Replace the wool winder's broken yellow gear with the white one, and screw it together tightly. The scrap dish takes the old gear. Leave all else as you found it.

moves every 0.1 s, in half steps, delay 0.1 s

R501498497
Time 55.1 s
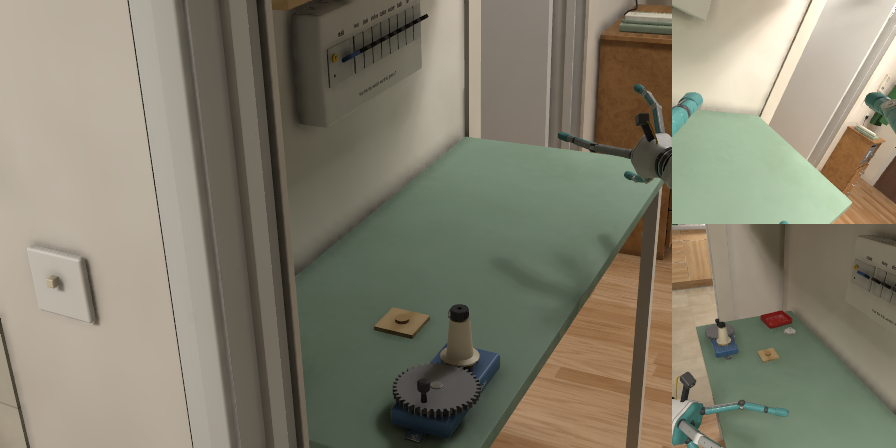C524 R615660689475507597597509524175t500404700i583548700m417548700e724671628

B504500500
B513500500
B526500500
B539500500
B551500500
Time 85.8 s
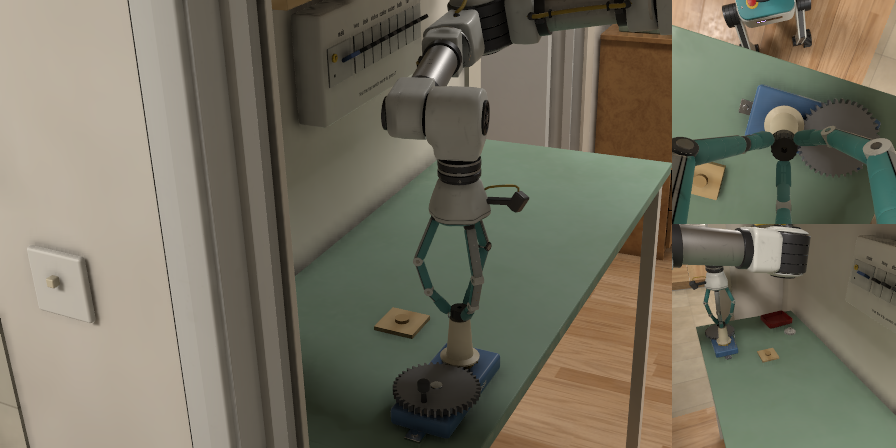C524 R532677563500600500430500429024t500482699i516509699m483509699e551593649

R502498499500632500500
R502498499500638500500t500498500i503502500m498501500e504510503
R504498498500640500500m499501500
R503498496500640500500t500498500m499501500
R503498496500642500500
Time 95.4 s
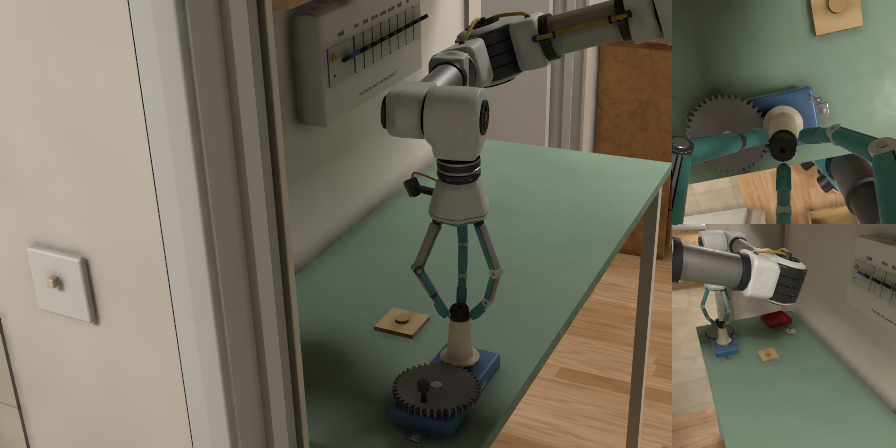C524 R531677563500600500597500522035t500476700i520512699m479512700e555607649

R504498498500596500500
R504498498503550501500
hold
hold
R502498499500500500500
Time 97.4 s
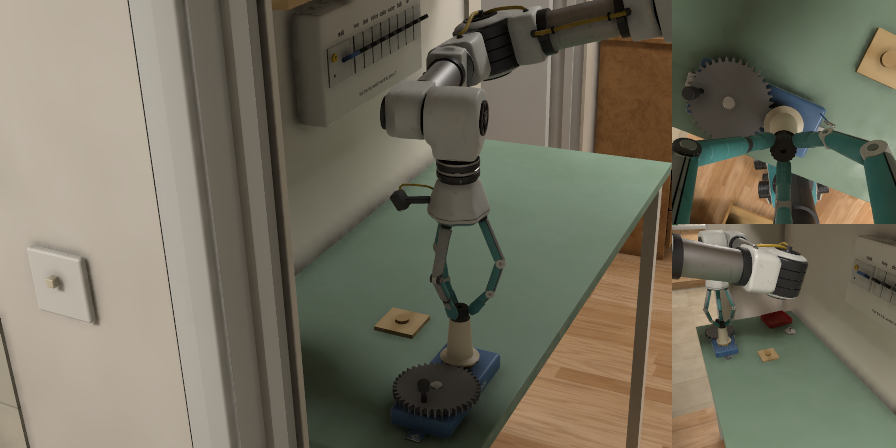C524 R531677563500600500550500586020t500483699i514508699m485508699e553603649

R504498498500366500500t500514495i485490494m517491494
R502498499500366500500t500516495i483489493m519490493
R502498499500366500500i482489493
R502498499500364500500
R502498499500364500500t500515495
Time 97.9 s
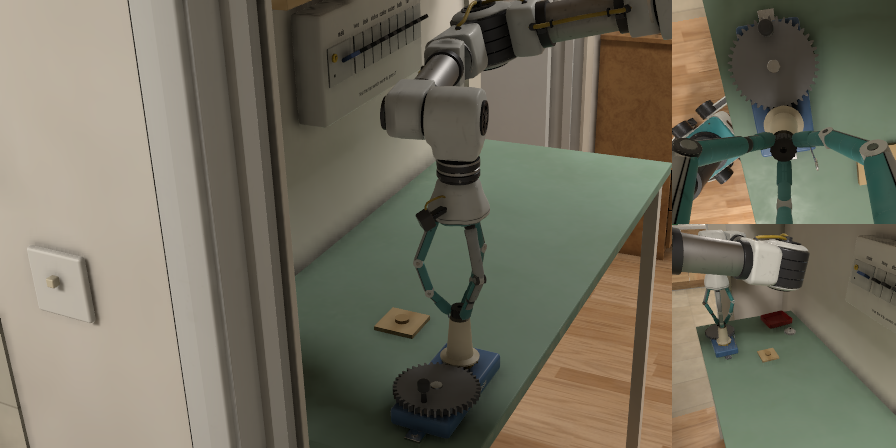C524 R531677563500600500463500593020t500484699i514508699m485509699e552599649

R502498499500364500500
R502498499500366500500
R502498499501366502500t500513496i486490494m515491494
R502498499501366502500t500512496i487491495m513492495
R502498499500364500500t500513496i485490494m515491494
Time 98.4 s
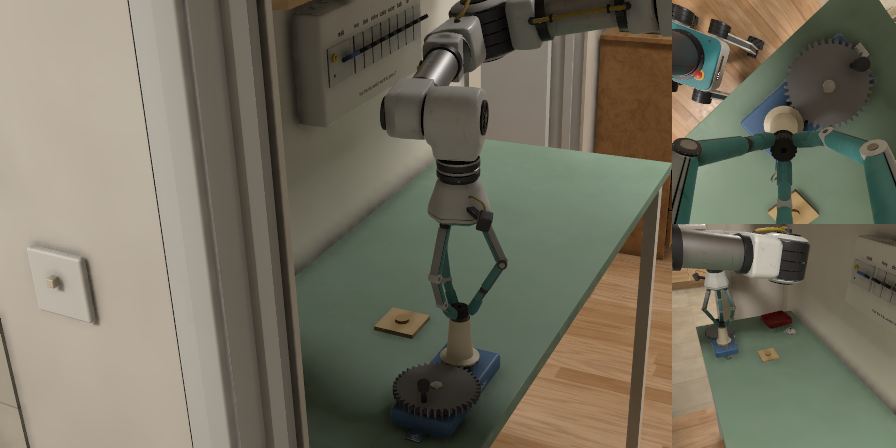C524 R531677563500600500400500509020t500484699i514508699m486509699e552596649

R502498499502364499500t500515495i483489493m517490493
R502498499502372499500t500513496i485490494m516491494
R502498499501410502500t500511496i487491495m513492495
R502498499500454500500t500513496i485490494m515490494
Rt500511496i488492495m512492495
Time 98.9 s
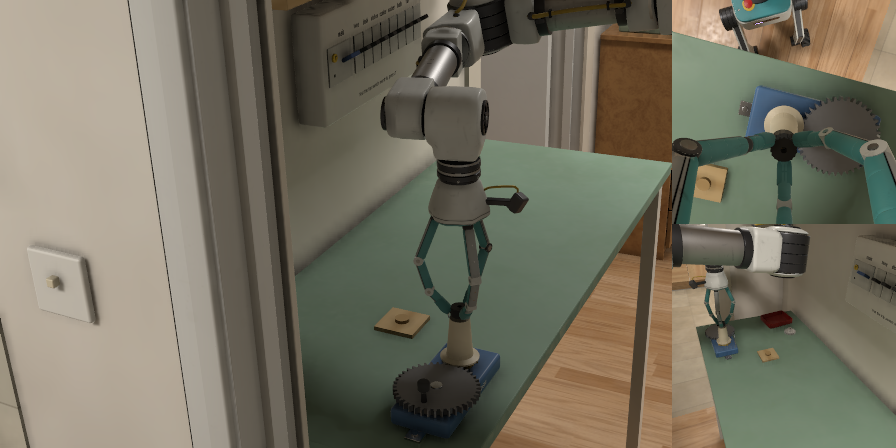C524 R532677563500600500434500425020t500484699i514508699m485509699e551593649

Ri487491495m513491495
Rt500513496i485489494m515490494
Rt500515495i482488492m519489492
R502494499m519489493
R502488499
R502484499
R502482499
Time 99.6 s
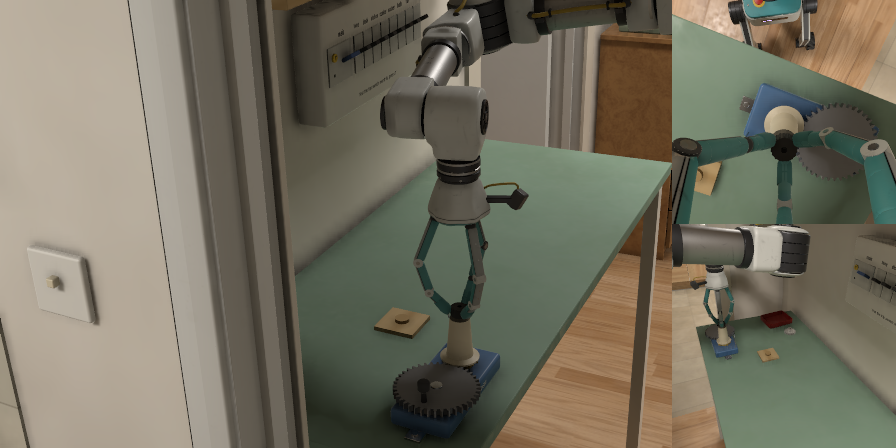C524 R532677563500600500439500421020t500484699i514508699m485509699e551593649

R502498499
hold
hold
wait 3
Rt500509498i489492496m511492496
R501498497500506500500t500501499i498499499m502499499
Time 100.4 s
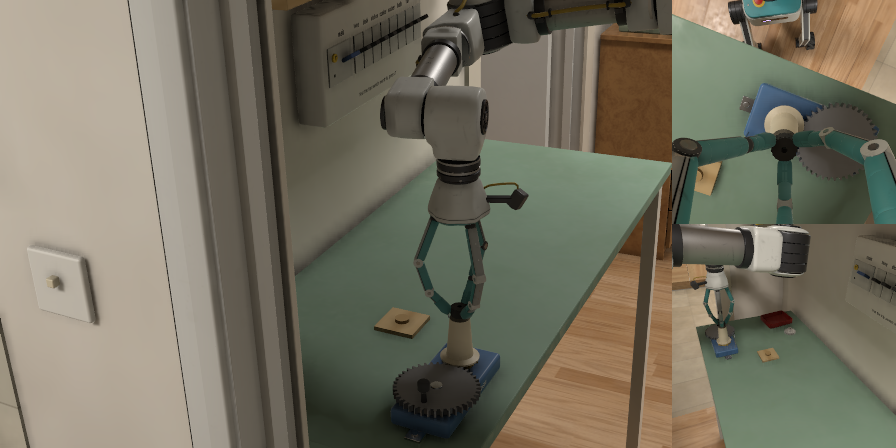C524 R532677563500600500439500421020t500484699i514508699m486509700e551593649

R501498497500524500500t500499500i501500500m499500500
R501498497500546500500t500499500i501501500m499501500
R501498497501584502500t500499500i501501500m498501500
R503498496501616502500t500498500i501502500m498501500
R503498496500640500500t500495500i504503500m495502500
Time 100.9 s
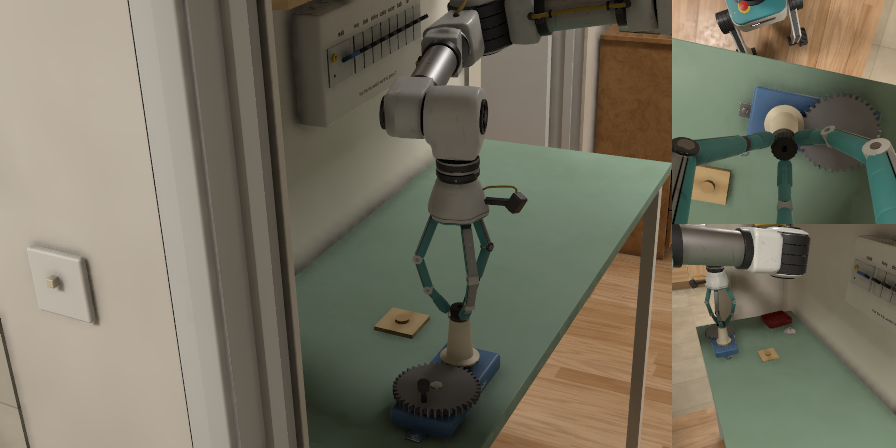C524 R531677563500600500421500438025t500482699i517509699m484510700e551593649

R503498496500646500500t500494500
R502498499500650500500t500497500
R504498498500650500500
R504498498500650500500
R501498497501650502500
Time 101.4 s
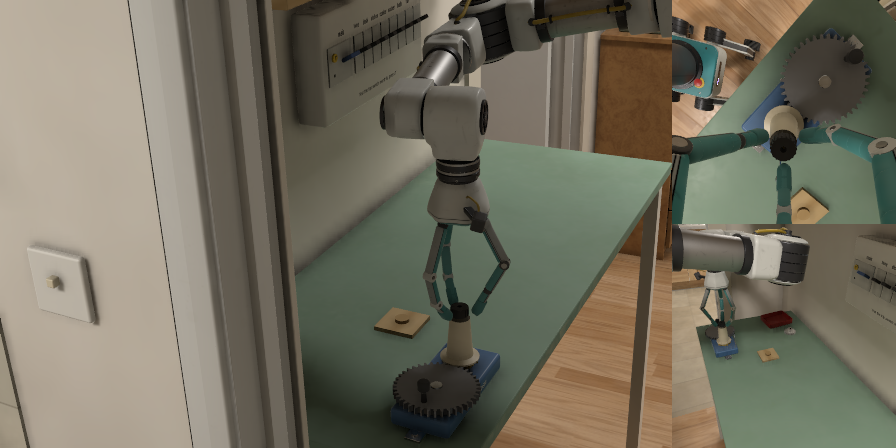C524 R531677563500600500408500539035t500476699i521512700m479512700e552597649

R501498497501648502500
R501498497501650502500
R504498498498650501500
R504498498500650500500
R502498499500648500500
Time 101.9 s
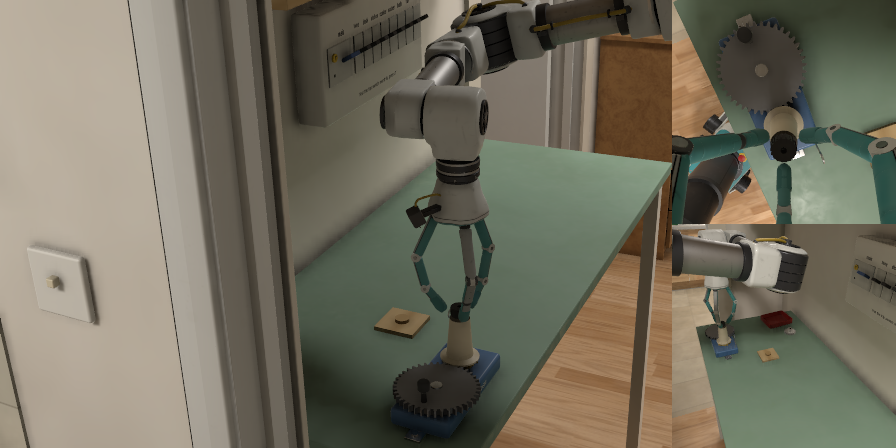C524 R531677563500600500494500600035t500476699i521512700m479512700e553602649

R503498496500648500500
R501498497501650502500
R504498498501642502500
R504498498500600500500
R501498497500552500500
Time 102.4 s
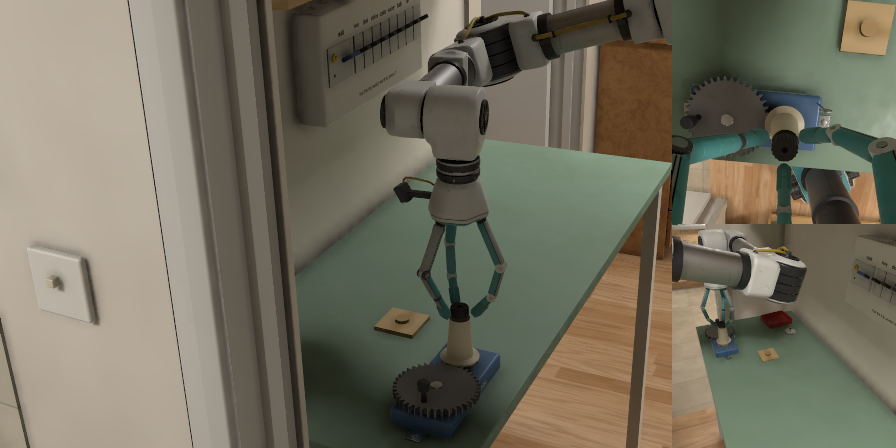C524 R531677563500600500586500550035t500476699i521512700m479512700e554607649

hold
hold
R504498498
R504498498t500502501i497499500m503498500
R504498498500498500500t500507501i493496500m505497500
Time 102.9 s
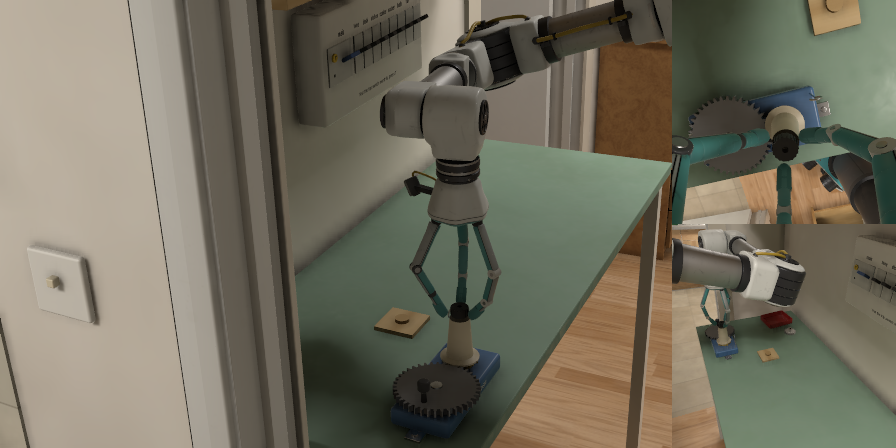C524 R531677563500600500596500530035t500477699i521512700m479512700e555608648

R502498499500496500500t500510500i496497500m505497500
R502498499500492500500t500506500i496497500m505497500
R503498496500482500500t500502499i499499499m501499499
R504498498500446500500t500506498i491495497m508495497
R504498498500406500500t500512496i486491495m514493495
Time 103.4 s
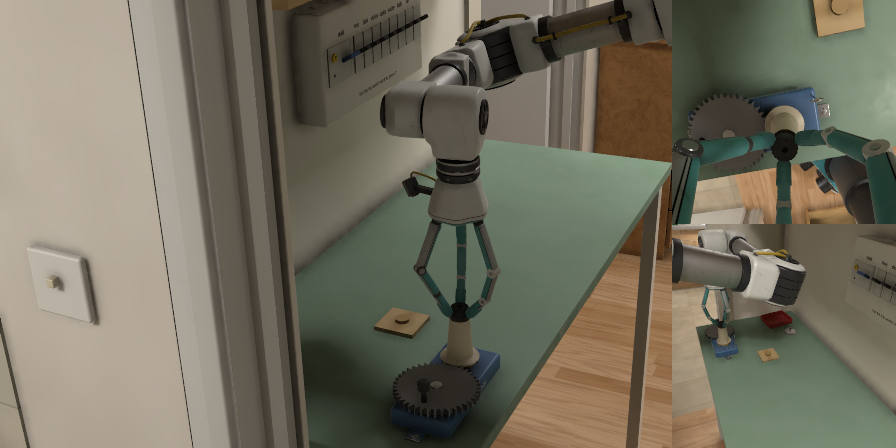C524 R531677563500600500593500536023t500483700i516510700m484509700e555608649

R504498498501376502500t500512496i486491495
R503498496501364502500
R504498498500362500500
R504498498502362499500i487491495m515493495
R502498499500362500500t500513496i484489494m516492494
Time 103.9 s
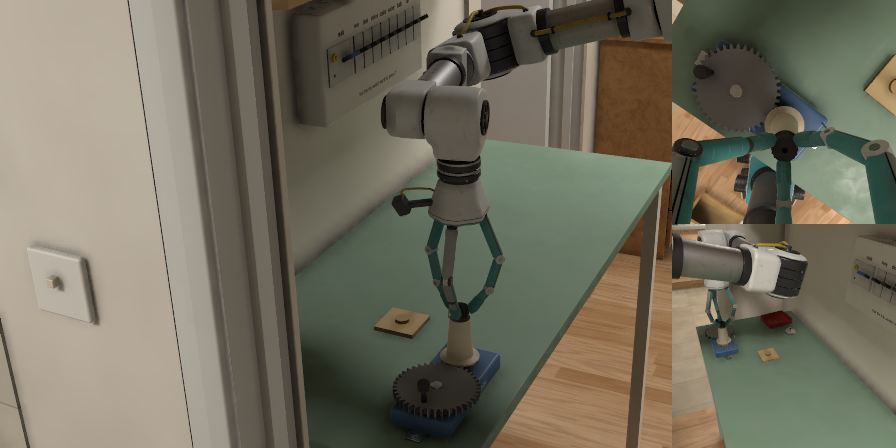C524 R531677563500600500528500596020t500485699i515509699m485508699e553604649

R504498498500360500500t500515495i483489493m518491493
R502498499500360500500i482488493m519490493
R502498499500360500500
R502498499500362500500m519491493
R502498499500362500500
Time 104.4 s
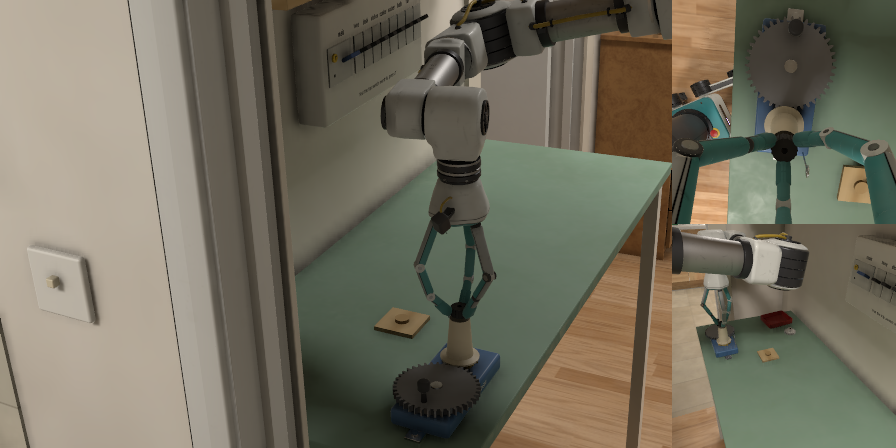C524 R531677563500600500432500573020t500485699i514508699m485508699e552599649

R502498499500362500500t500514495i484490493m518492493
R502498499500362500500t500515495i482489493m520491493
R502498499500362500500
R502498499500360500500
R501498497500360500500
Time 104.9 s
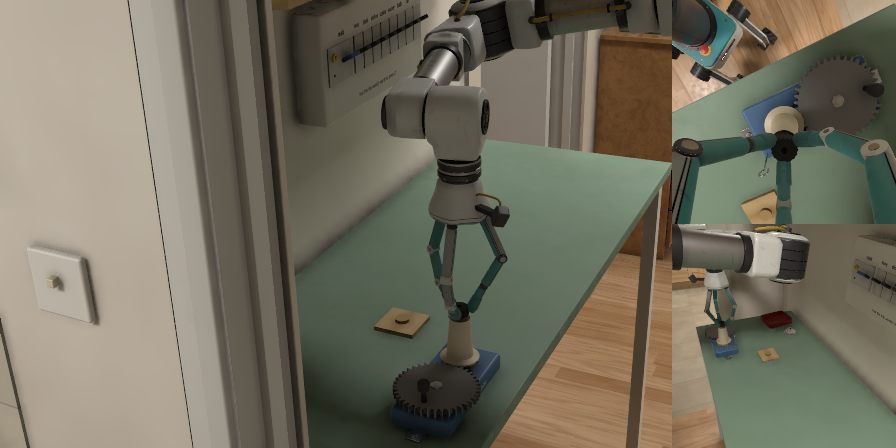C524 R532677563500600500402500480020t500485699i514508699m485508699e552596649

R501498497500368500500
R501498497501408502500
R501498497501452502500
hold
hold
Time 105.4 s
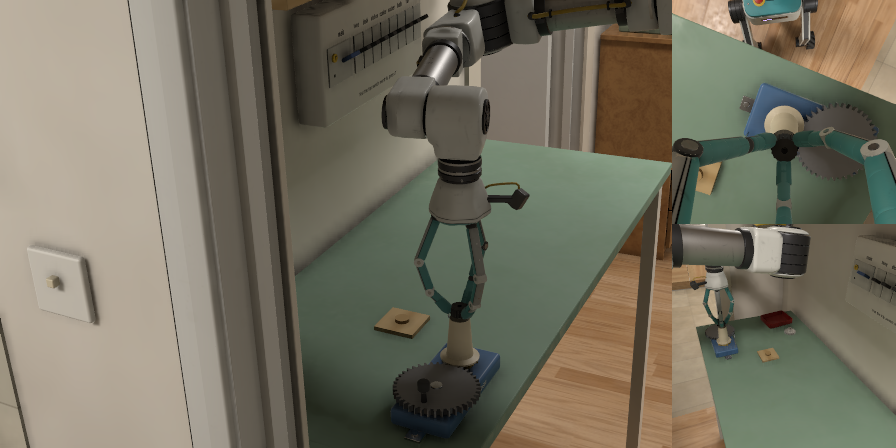C524 R532677563500600500440500420020t500485699i514508699m485508699e551593649

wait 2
R501492497
R501488497
R501484497500500500500
R501482497
R503498496
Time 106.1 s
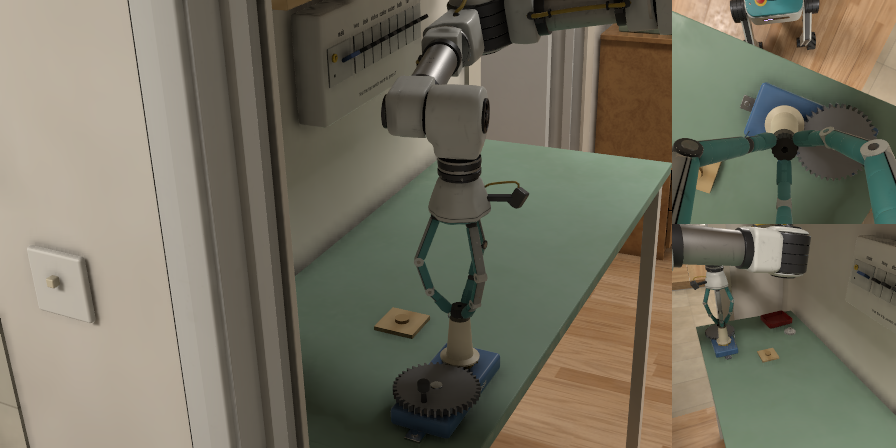C524 R532677563500600500440500420020t500485699i515508699m486508699e551593649

R503500496
hold
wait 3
R501498497500502500500t500508497i489494496m510494496
R501498497500508500500t500501500i499499500m501499500
R501498497500524500500t500499500i501500500m499501500
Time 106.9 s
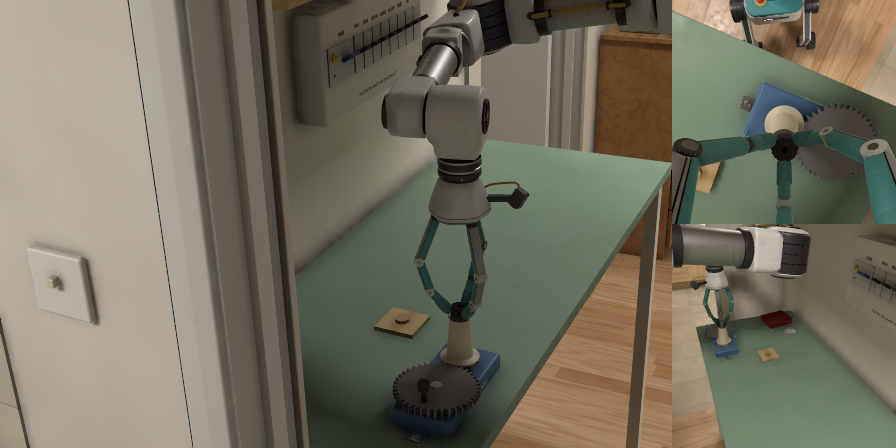C524 R532677563500600500440500420020t500485699i515508700m486508700e551593649

R501498497500546500500t500499500i501501500m499501500
R503498496500584500500t500499500i501501500m498501500
R503498496500618500500t500498500i502502500m498501500
R503498496500640500500t500494500i504503500m495502500
R502498499500648500500t500494500
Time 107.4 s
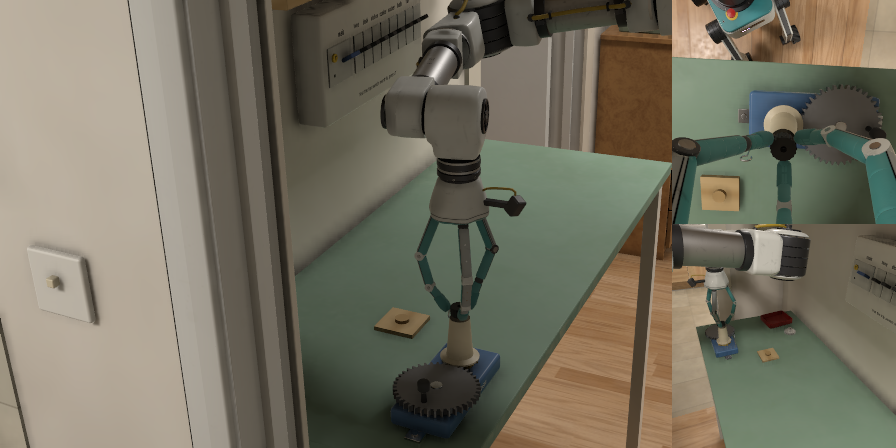C524 R531677563500600500412500453026t500481700i517509700m483510700e551594649

R502498499500650500500t500496500
R502498499500650500500
R504498498500650500500t500501500
R503498496500650500500
R504498498500650500500
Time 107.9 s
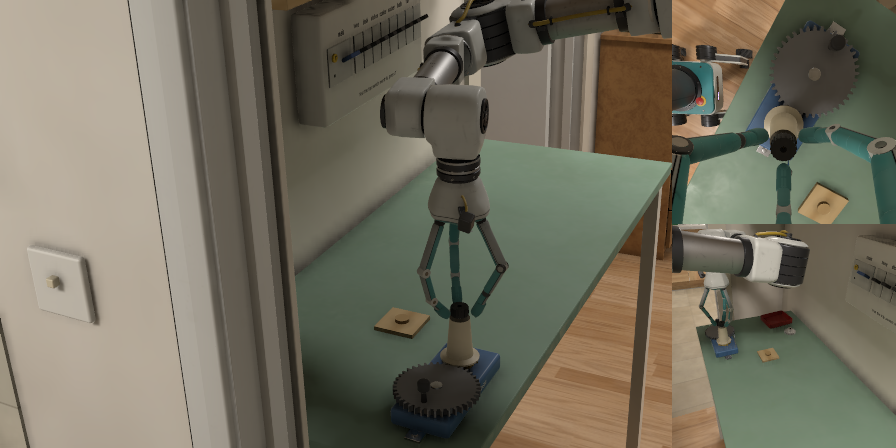C524 R531677563500600500418500557035t500476700i521512700m479512700e552598649

R501498497500650500500
R501500497500650500500
R501498497501650502500
R504498498501650502500
R504498498500650500500
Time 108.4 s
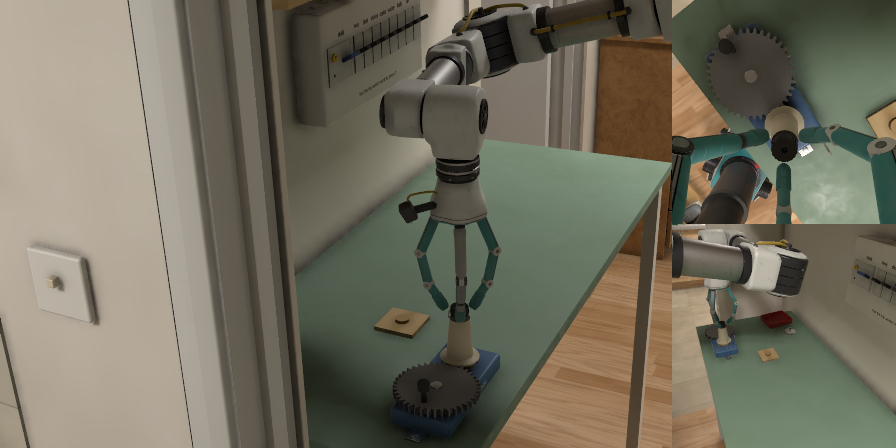C524 R531677563500600500516500599035t500476700i521512700m479512700e553603649

R502498499500650500500
R501498497500642500500
R501498497500602500500
hold
hold
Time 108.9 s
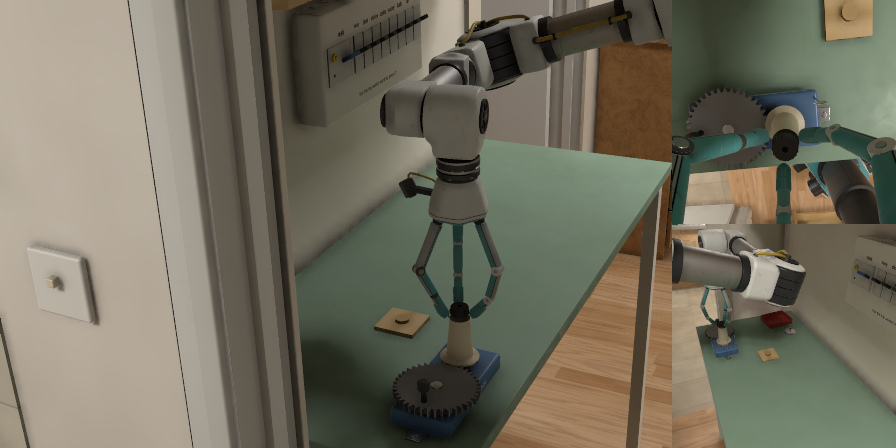C524 R531677563500600500591500542035t500476700i521512700m479512700e555608648

hold
hold
Rt500503500i497498500m504498500
R504498498502496499500t500506500i495497500m505497500
R504498498502492499500i495497500m505497500
R504498498501482502500t500506500i495497500m505497500
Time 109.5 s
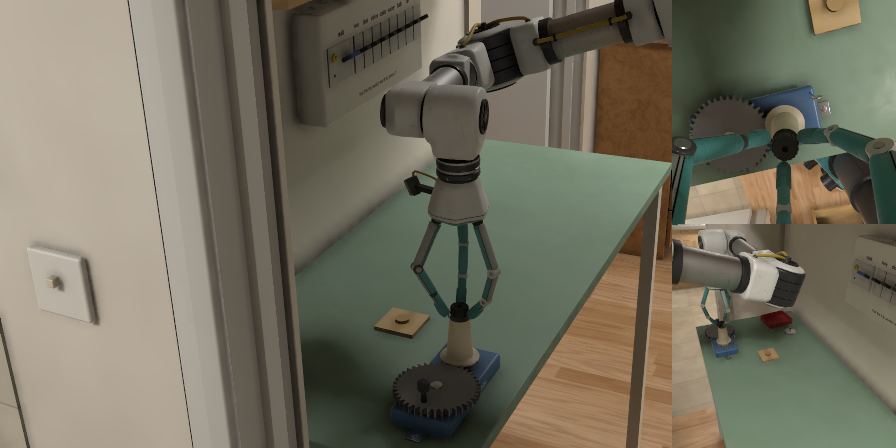C524 R531677563500600500595500530029t500479700i518510700m482510700e555609648

R503498496501446502500t500502499i497499499m502499499
R504498498500406500500t500506498i492496497m507496497
R504498498500374500500t500510496i487492495m513494495
R502498499500364500500i487490494m514494495
R502496499500362500500t500510497i486489494m514495495
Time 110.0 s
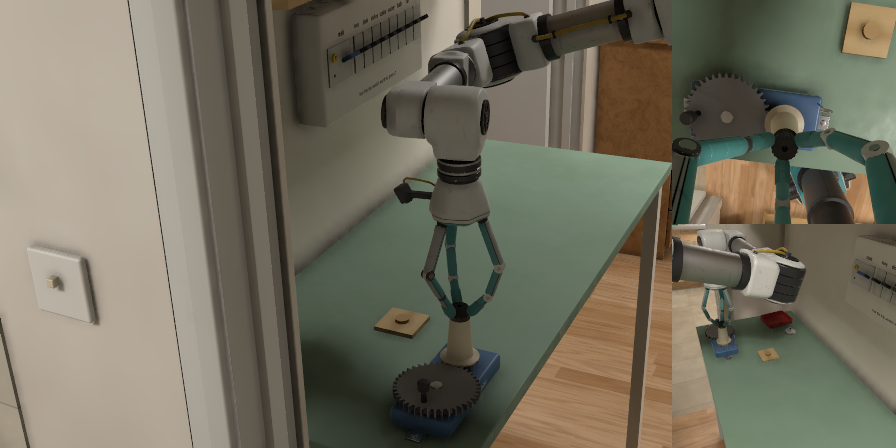C524 R532677563500600500572500570021t500484699i515510700m485507699e554606648

R501496497500362500500t500511496i485487493m517494494
R501496497500362500500t500513496i484486493m519494494
R501498497500362500500i482486492m519493493
R501498497500362500500
R501498497500360500500
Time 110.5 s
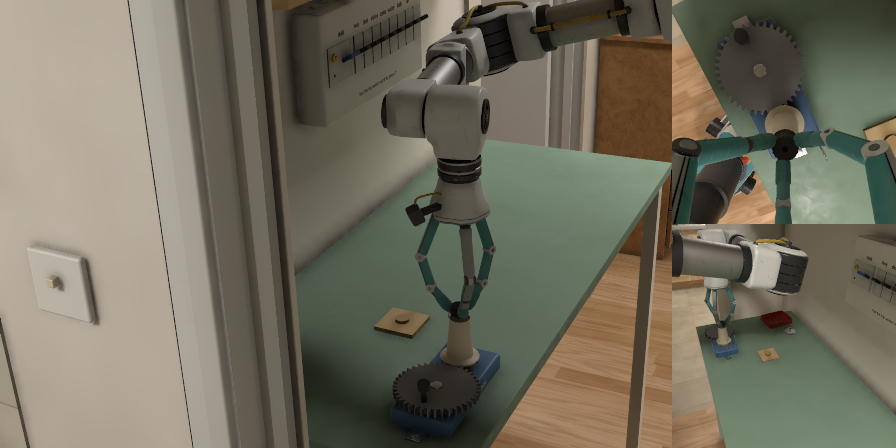C524 R532677563500600500488500599019t500485698i514509699m486507699e553601649

R501498497500360500500
R501498497500360500500
R501498497500362500500
R501498497500362500500
R502498495500362500500i483486492m519494493
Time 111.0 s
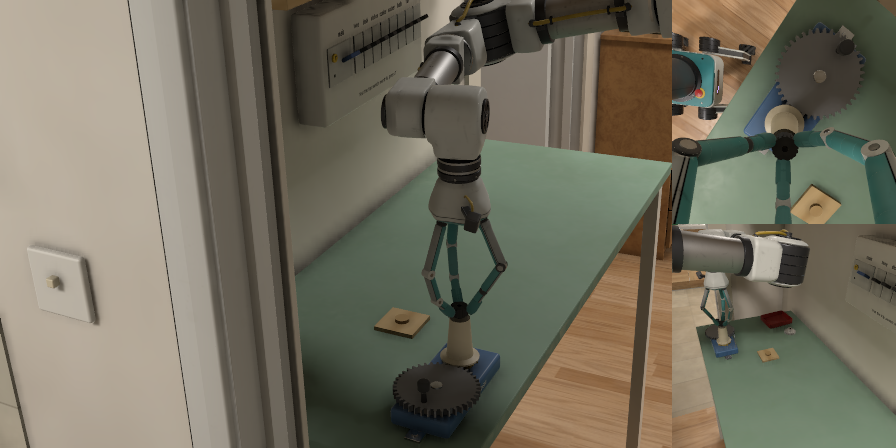C524 R532677563500600500405500530019t500484698i515509699m486507699e552597649

R502498495500362500500
R502498495500362500500
R503498496500368500500
R504498495500406500500
hold
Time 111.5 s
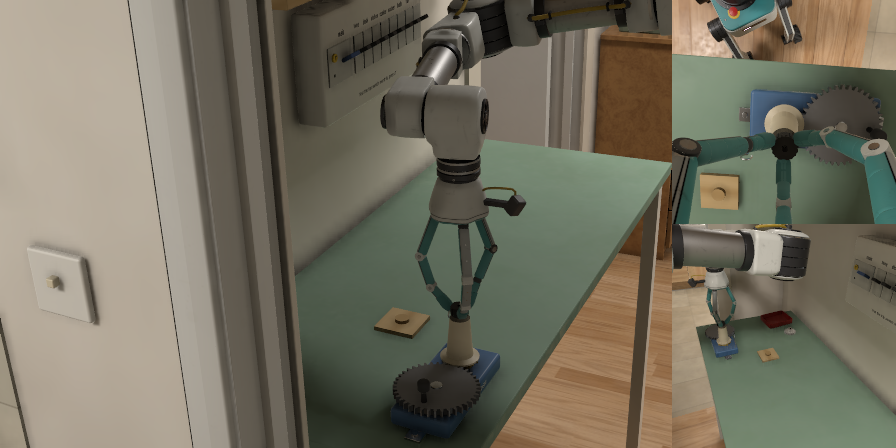C524 R531677563500600500424500435019t500484699i515508699m487507698e551594649

hold
R504498495i481487492m518494494
R504498495500500500500
hold
R504496495
R504492495
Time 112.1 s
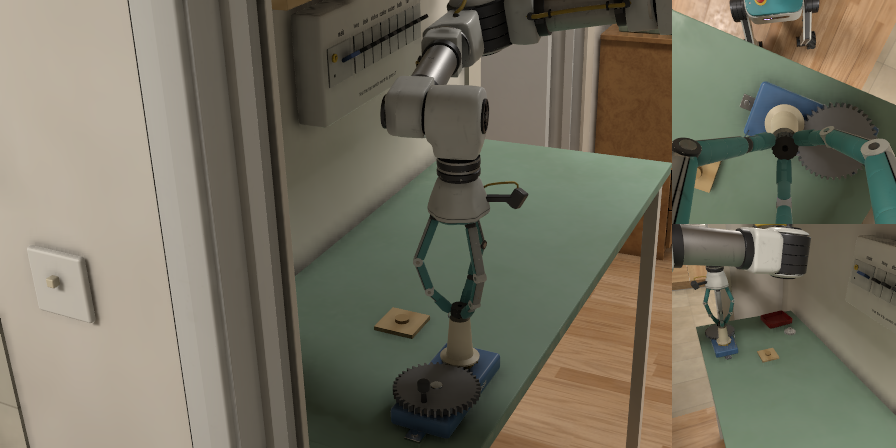C524 R531677563500600500440500420019t500484699i515508699m487507698e551593649

R504488495
R504484495
R504486495t500512496i483488493m515495495
Rt500513496i481487492m517494494
Rt500508498i486491495m510497497
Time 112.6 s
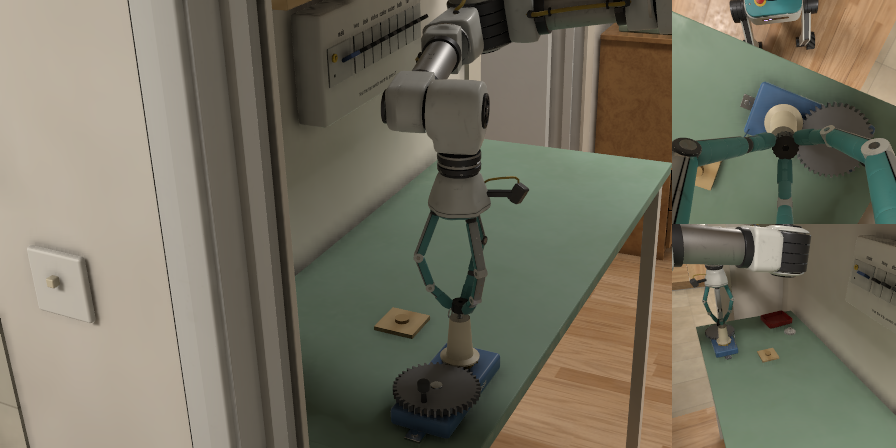C524 R531675563500600500440500420019t500484698i516508699m488508698e551592649

Ri485491494m510496497
Ri484491494
R502498499
R505488504500502500500
R510470515500508500500
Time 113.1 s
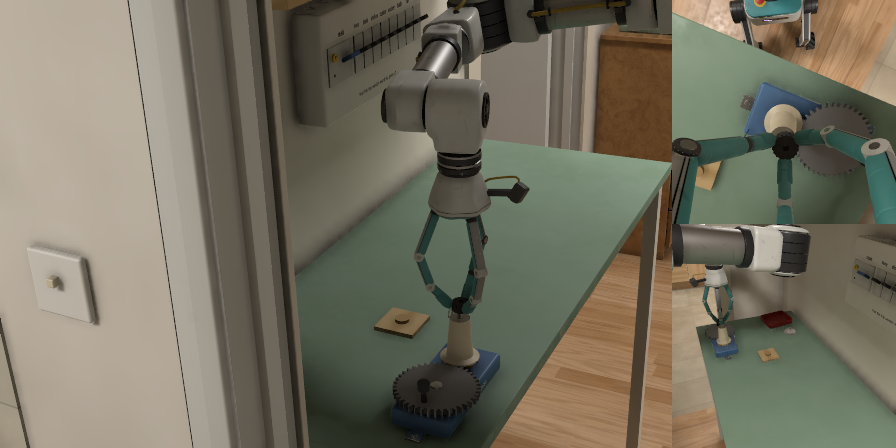C524 R532674563500600500440500420020t500484699i516508700m487508699e551592649

R523464533500520500500
R535480556500532500500
R545504573502542499500
R550520582502546499500
R551524584502548499500
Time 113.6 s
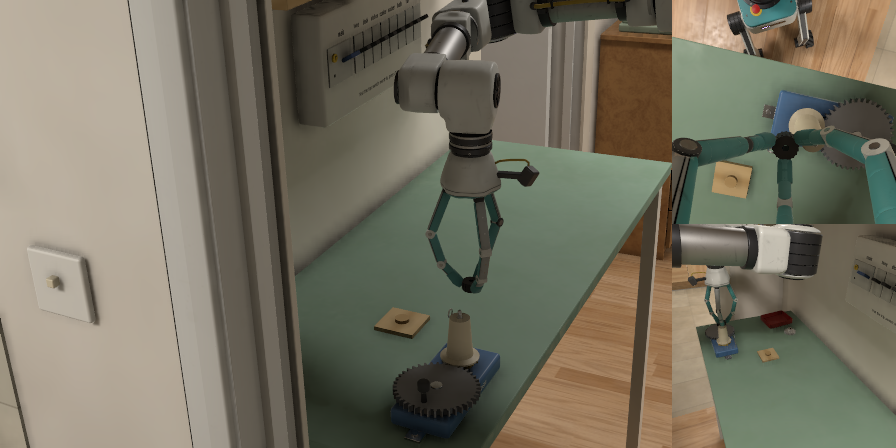C524 R537671573500600500425500434020t500484699i516508700m487508699e555590658

R552524583500548500500
R551534579500546500500
R547554572502542499500i483491493m510495497
R535580556502534499500e548526549
R522608531
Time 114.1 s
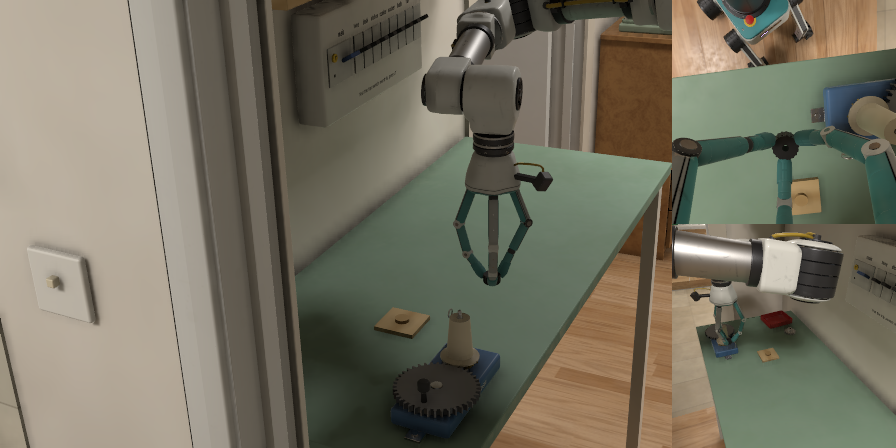C524 R548680591500600500407500462020t500484699i515509699m487508699e567594675

R508616511
R503606501
R501580497t501510497i483489493m513496496
R504556498t501508498i484489494m511497497
R504536498
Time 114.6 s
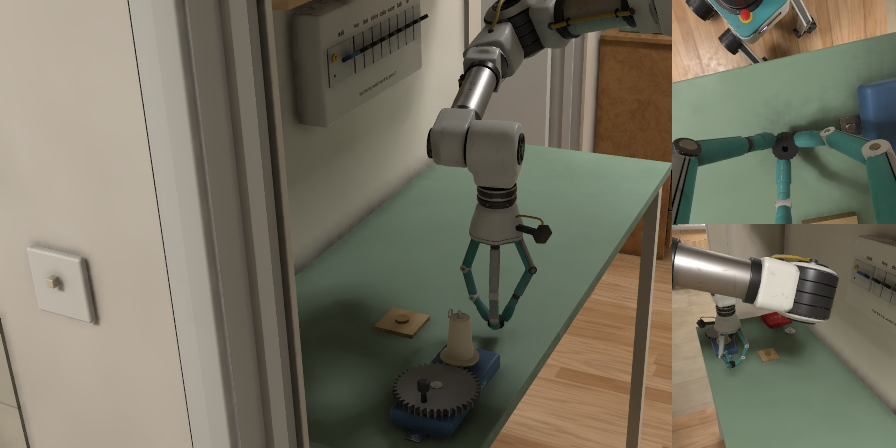C524 R549702594500600501405501468020t500484699i515509699m486507699e570603675

hold
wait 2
Rt500507498i487492495m509498497
Rt500503499i495497498m503499499
Rt500499500i501500500m499500500
Ri501500500m499501500
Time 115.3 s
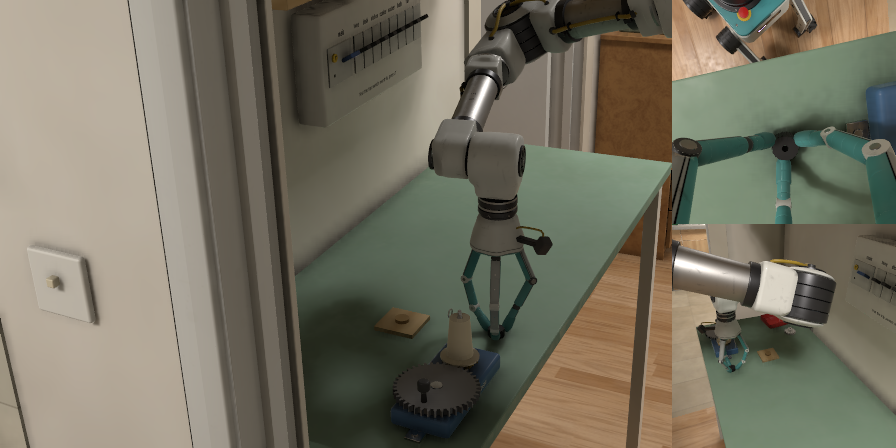C524 R549705594500600500405500468022t500483699i516509699m486508699e571605675

Rt500498500i501500500m498501500
Rt500498500i502501500m498501500
Rt500495500i504502500m495503500
Rt500490500i509505500m491506500
Rt500489500i509505500m490506500
hold
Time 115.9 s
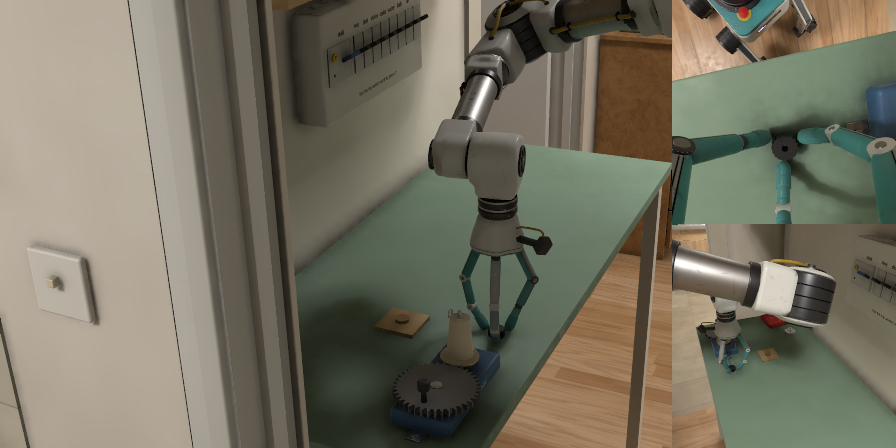C524 R549705594500600500405500468031t500479699i520511699m481510699e571605675

Rm497502500
hold
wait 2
R501494497
R501472497500504500500
R501444497500506500500
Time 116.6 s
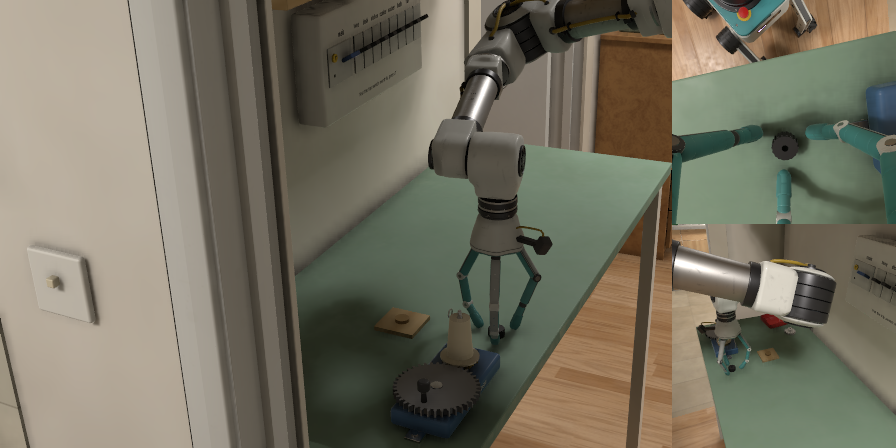C524 R549705594500600500405500468050t500469699i527516699m473515699e571605675

R503410496500510500500
R503388496500512500500
R502378495500518500500
R497380490500522500500
R490402478500530500500
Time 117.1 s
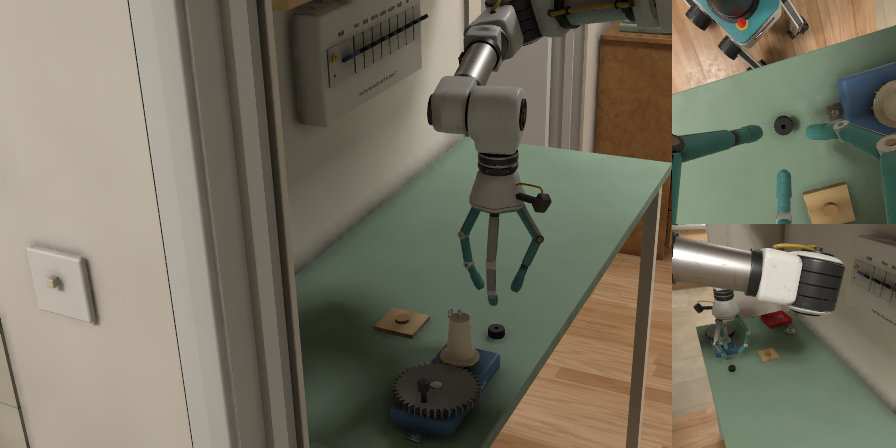C524 R549685593500600500403500477050t500469699i527516699m473516699e571597677

R483430466502538499500
R479460457502544499500
R477476453502546499500
R478486455500546500500
R478488455500544500500
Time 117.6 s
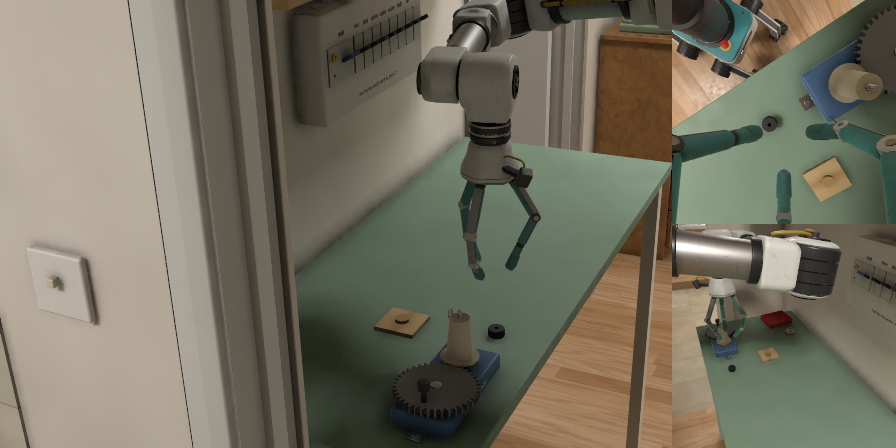C524 R545672586500600501400500506050t500469699i527516699m473516699e565593672

R478490455500544500500e475498466
R478490455500544500500
R477490453501546502500
R477490453501546502500
R477490453499546503500
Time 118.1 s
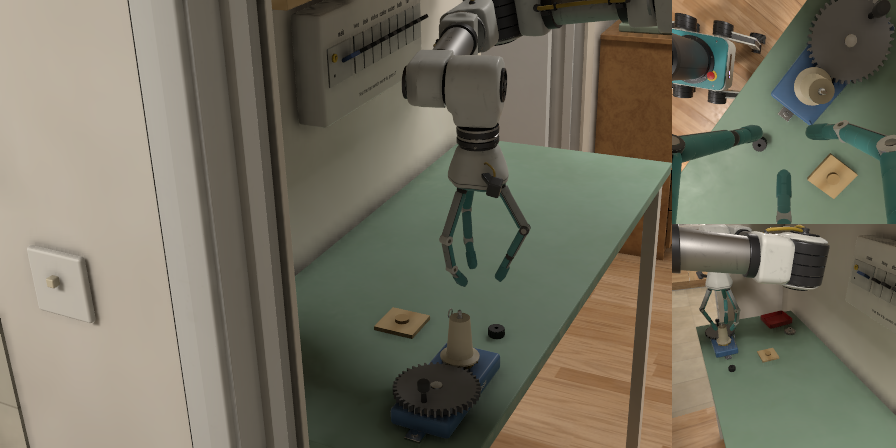C524 R540671577501600501408500539050t500469699i527516699m473516699e559593663

R478490455498546501500
R478492455498546501500
R478496455500544500500
R478512455500542500500
R480534459501538502500
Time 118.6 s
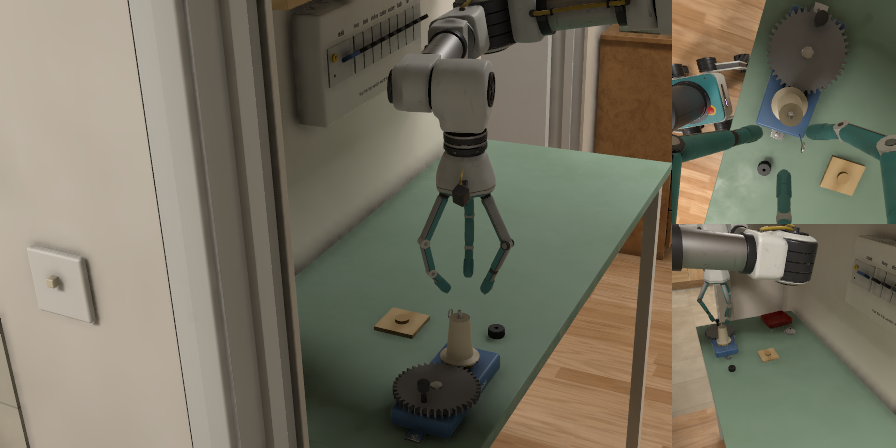C524 R534669567501600500426500567050t500469699i527516699m473516699e554594654

R486564471501528502500
R494584485
R499582494
R502564499
R502536499
